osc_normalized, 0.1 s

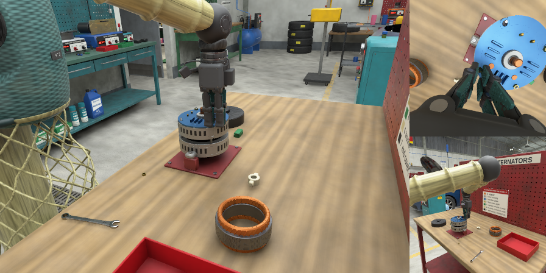R 756 -264 150, 0 -1 -100, 20 98 -1, 9. Camera 802 -954 424, -10 90 -42, 100 9 -4

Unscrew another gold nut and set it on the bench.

[-0.003, -0.007, 0.000, 0.004, -0.004, -0.145, 0.56]
